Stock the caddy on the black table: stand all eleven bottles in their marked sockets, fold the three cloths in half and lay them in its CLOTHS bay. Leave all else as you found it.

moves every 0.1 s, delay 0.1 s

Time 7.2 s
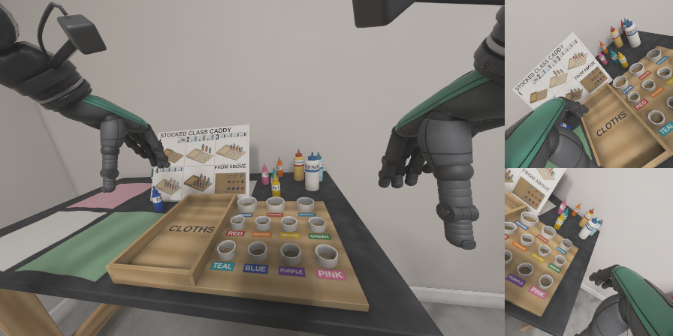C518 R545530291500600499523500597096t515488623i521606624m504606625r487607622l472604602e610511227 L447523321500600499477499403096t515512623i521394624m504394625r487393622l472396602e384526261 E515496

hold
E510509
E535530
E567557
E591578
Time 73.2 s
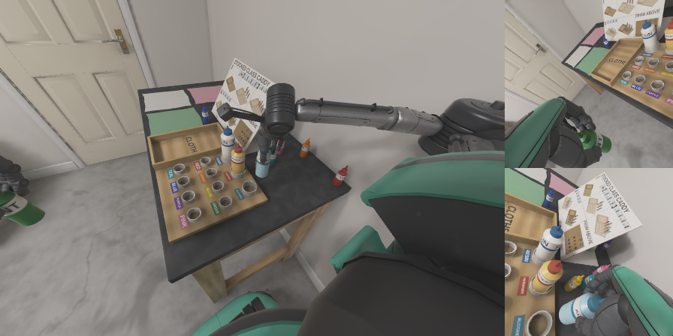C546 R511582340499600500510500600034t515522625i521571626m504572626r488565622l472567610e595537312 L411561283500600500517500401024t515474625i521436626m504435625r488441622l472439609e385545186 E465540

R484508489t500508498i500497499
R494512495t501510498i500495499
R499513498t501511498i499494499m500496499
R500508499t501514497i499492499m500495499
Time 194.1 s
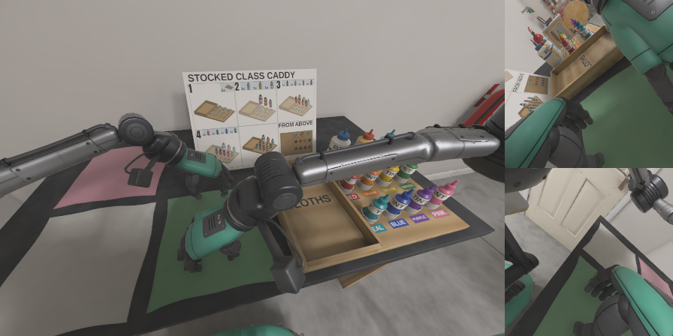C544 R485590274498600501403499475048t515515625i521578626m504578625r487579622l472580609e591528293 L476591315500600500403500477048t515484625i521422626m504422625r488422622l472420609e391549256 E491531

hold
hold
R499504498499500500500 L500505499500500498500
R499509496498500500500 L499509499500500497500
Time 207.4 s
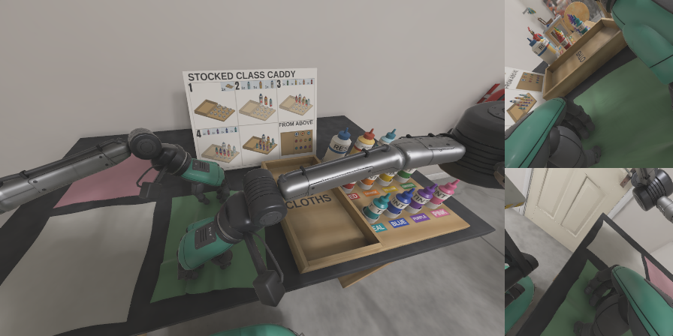C544 R481596272498600499403498476037t515515624i521574625m504561625r487554622l472556609e586532296 L478598316502600500403502477013t516467622i521436624m504443624r488440622l472437609e392553256 E491531

R502504501t501521497i500492499m501496498l500510500 Li500508498m500506498r500505500l500505500
Rt502531493i500487498m501493497r500507500l500508500 Li499508498m501506499r500505500l500505500
Rt503533491i500487497m500492497r500501500l500502500 Lt500490496i499510497m501507499r500505500l500505500
Rt503525492i500489497m500492498r500497500l500497500 Ll500504500
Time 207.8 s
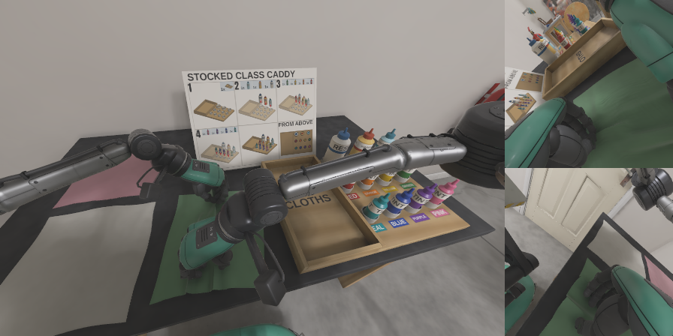C544 R481597272499600499403499476019t515528623i521566624m504557624r487561622l472563609e586532295 L478598315502600500403502477000t517455619i521443623m504448623r488445622l472442609e392553256 E491531

Ri500490498m500493499r500495500l500495500 Lt501488496i500511497m500507498r500503500l500504500
Rt500505499m500494500r500495500l501494500 Lt501488495i500512496m500507497r500503500
Rt500505499i500492498m500495499r500495500l501495500 L499502500t501487494m500508497r500503500l501503500
Rt500506498i499491497m500495499r500495500l500495500 Lt501486494i499513495m501508497r500503500l501503500
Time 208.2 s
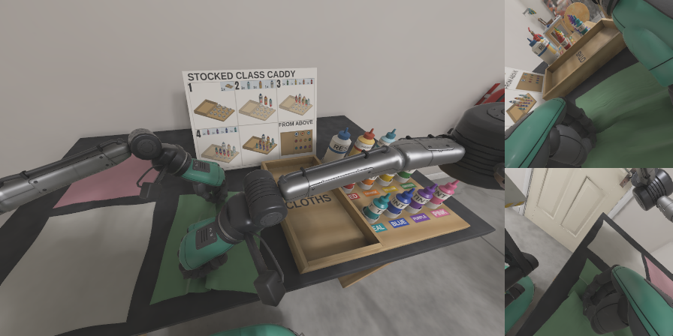C544 R481597272498600499403498476000t517549617i521559623m504548622r487557622l472559609e586532295 L478598315502600500403502477000t517455620i521443624m504451624r488449622l472448609e392553256 E491531

Rt500507497i499490497m501495499r500495500l500496500
R501502500t501507497l500497500 Lt501485493i499514495
Rt501508497i500489497m500497499r500498500l500498500 L499503500m500507496r500501500
Rm500496499r500498500l500498500 Lm499508496l500501500
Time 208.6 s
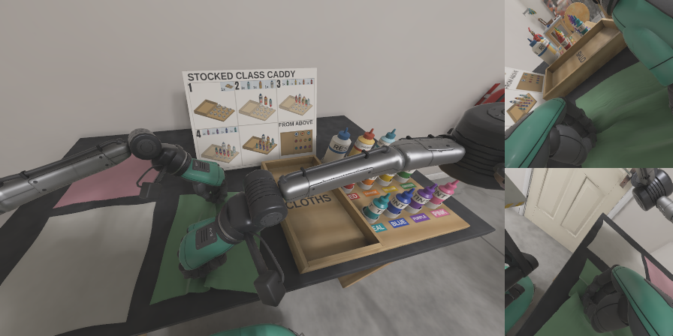C544 R481597272498600498403498476000t517550617i521558623m505544622r487551622l472553609e586532295 L478598315502600500403502477000t518454620i521444625m505452625r488452622l473450609e392553256 E491531

Rt501509497l500498500
R501503500t501509496i499488496m500496499r500498500l500498500 Li499515494
Rt501510496l500498500 Lt500486493
Rt501510495i499487495r500498499
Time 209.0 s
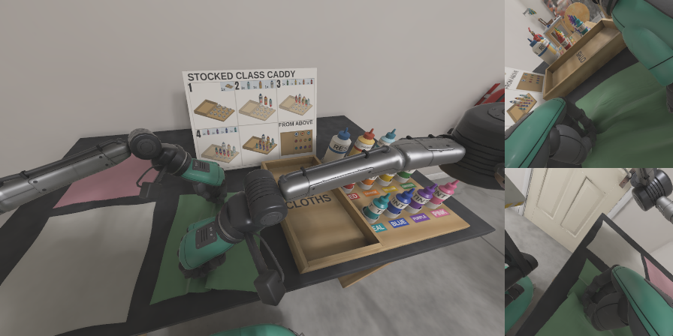C544 R481597272498600499403497476000t517551618i521558624m504542623r487549622l472551609e586532295 L478598316502600500403502477000t518453620i521444625m503456623r488453622l473451610e392553256 E491531

L499504500
Rt502510495r500499500 Lt500485493
hold
hold
Li499516494
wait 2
R501502500 L499502500t501484493
R501499500 L499500500
R501495500 L499496500i499517493
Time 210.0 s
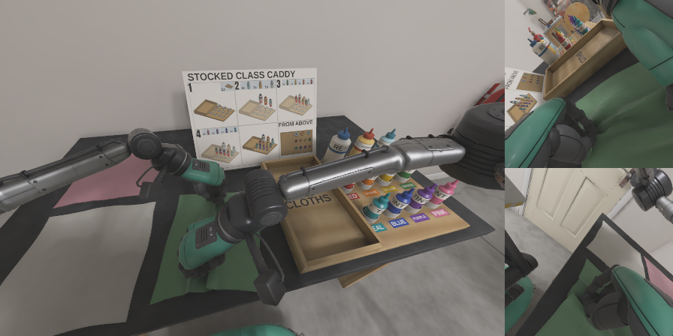C544 R481597272498600499403497476000t516551618i521558624m504540622r487547622l472549609e586532295 L478598316502600500403502477000t518453620i521444625m503456623r488453622l473451609e392553256 E491531

R502491500i499486495 L499492500
R502487500 L499487500
R503485500 L500484500m501503499
R504482500t502511495 L500481500500500501500
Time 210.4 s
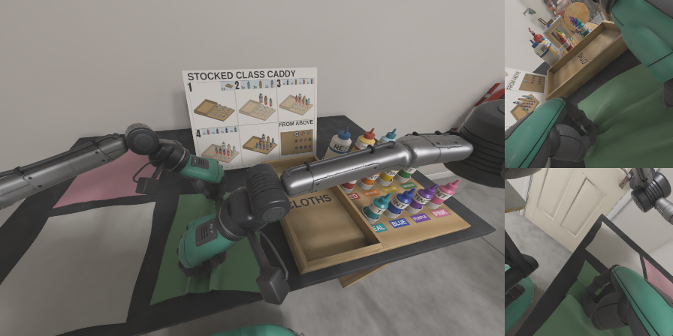C544 R482593272498600499403498476000t516551618i521557625m504540622r487547622l472549609e587531295 L478594315502600500403502477000t516451620i521444626m504458622r488453622l473451609e392552256 E491531

R504479500 L500479499
R504476501 L500476500
R505475501e505488495 L500475500
R505474500500500499500t501508496i499487495m500504500r500504500l500503500e505486495 L500474500m500498499r500496500l500496500e501487504
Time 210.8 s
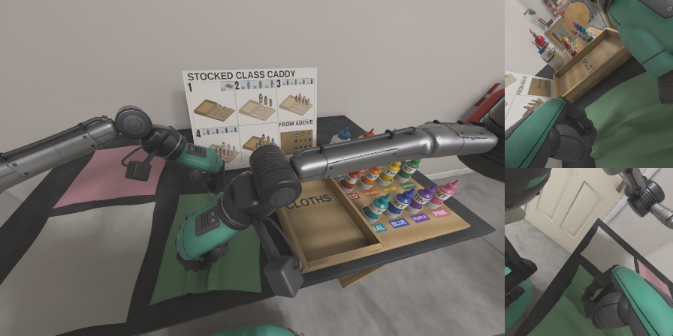C544 R483585272498600499403498476000t516552619i521558625m504540622r487547622l472549609e590527293 L478585315501600500403501477000t517451620i521444626m504458623r488453622l473451609e392549257 E491531

R505474501t500499500i500492498m500506501e505488495 L499473500
R505474501t499491503i500497500m500507503e505490495 L499474500499499501500t501492496i499513495m500497500
R504475500t498487504i500499500m500507503 L500475500t499502500i500508498m500496502
R502477500t498490503 L500477500t498510503i500503500m500495503
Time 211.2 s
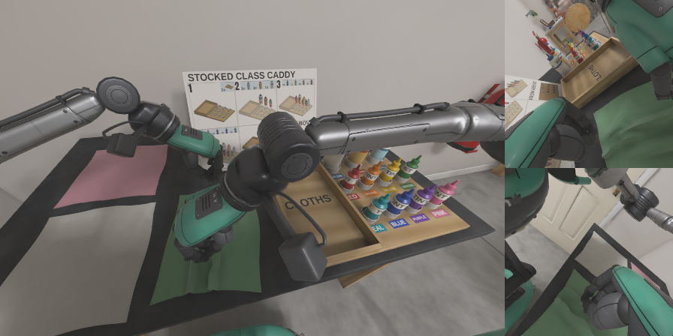C544 R486574273499600499403499476000t517549620i522557626m504544622r487551622l472552609e593522291 L477574316500600500403500476000t517450620i521444626m504456622r488449622l473448609e392544259 E491531

R500479501m500503501 L500478500t498509502
R500483500t499501499i500498499m500499500 L500482499i500502499
R500486499t499496502i500499501m500501501 L500485500
R500490500t499498502i500497501 L500490500
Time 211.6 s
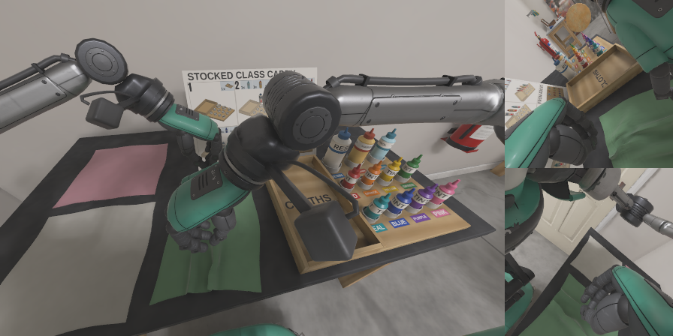C544 R486565273499600499403499476000t515540622i521556625m504549625r487551622l472552609e593519290 L477565315500600499403500476000t516458622i521446626m504452624r488449622l473447609e393540260 E491531

R500494500i500496500 L500494500t500491497i500506498m500502499
R500497500t500503500i500495499 Lt502481492i499511495m500505497
Rt501505500 Lt499503502i500501501m500498501
Lt499505503m500498501
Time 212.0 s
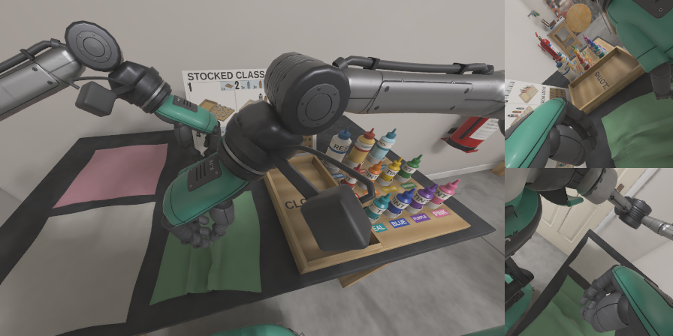C544 R486561273499600499403499476000t514539624i521552626m504550625r487551622l472552609e593518290 L477562316500600499403500476000t515456621i522448625m504452624r488449622l473447609e394539261 E491531

Rt501508497i499495498m500498498 Lt499504502
Rt502518492i498489496m500495497 Lt500499501
Rt501510496i499492497m500497498
R499503500t502506498i500495499m500500499r500502500l500503500 L500503500t500505500i500493499m500492500r500493499l500496499
